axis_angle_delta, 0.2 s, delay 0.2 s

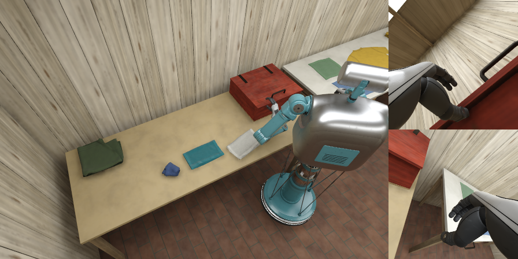R 444 -124 1032, 5 0 -100, 99 15 5, 36, tips 15 21 124, 21 72 125, 4 72 125. L 358 354 998, 77 61 -18, -14 -11 -98, 53, tips 15 -9 125, 21 -77 125, 4 -78 125. Base. Camera -998 552 2299, 59 17 -78, 23 -97 -4

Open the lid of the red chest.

right position: 0.0 0.0 0.0; gripper: 3.6; thumb: 0.0 0.0 0.0; index: 0.0 0.1 0.0; middle: 0.0 -0.1 0.0
left position: 0.0 0.0 1.2; rotation: 0.35 -0.93 0.13 0.2; gripper: 3.5; thumb: 0.0 -1.3 -0.1; middle: 0.0 0.0 0.0
base: 0.0 0.0 0.0
